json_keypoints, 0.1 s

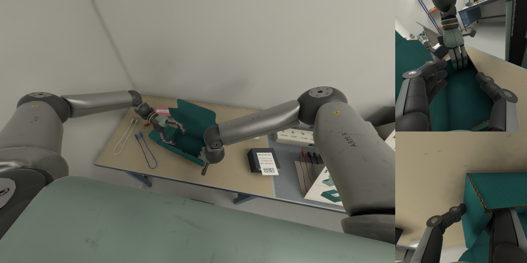R 414 4 35, 32 5 -95, 17 98 10, 6, tips 0 3 141, 23 29 146, 0 27 146, -23 25 145. L 449 178 133, -36 -88 -31, -74 47 -48, 58, tips 0 39 145, 23 -36 147, 0 -36 147, -23 -36 146. Base. Head 11 56. Camera 125 14 702, 55 11 -83, 19 -98 0
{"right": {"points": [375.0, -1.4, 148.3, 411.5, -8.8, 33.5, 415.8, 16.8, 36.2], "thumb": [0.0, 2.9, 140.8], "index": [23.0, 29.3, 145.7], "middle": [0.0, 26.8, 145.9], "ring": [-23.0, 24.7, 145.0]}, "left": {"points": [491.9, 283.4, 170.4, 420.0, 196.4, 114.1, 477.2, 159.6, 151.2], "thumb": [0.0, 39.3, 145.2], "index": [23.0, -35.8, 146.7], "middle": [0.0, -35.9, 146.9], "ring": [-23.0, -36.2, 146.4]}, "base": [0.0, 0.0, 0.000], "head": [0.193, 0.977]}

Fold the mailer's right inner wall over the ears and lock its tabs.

{"right": {"points": [377.1, 7.3, 148.6, 412.0, -4.2, 33.9, 415.6, 15.6, 34.8], "thumb": [0.0, 20.6, 128.4], "index": [23.0, 15.7, 142.3], "middle": [0.0, 11.8, 141.7], "ring": [-23.0, 10.9, 141.0]}, "left": {"points": [489.6, 266.2, 188.9, 419.7, 187.9, 119.2, 468.3, 145.2, 161.1], "thumb": [0.0, 38.8, 145.2], "index": [23.0, -36.2, 146.8], "middle": [0.0, -36.3, 146.9], "ring": [-23.0, -35.9, 146.6]}, "base": [0.1, 0.2, 0.000]}
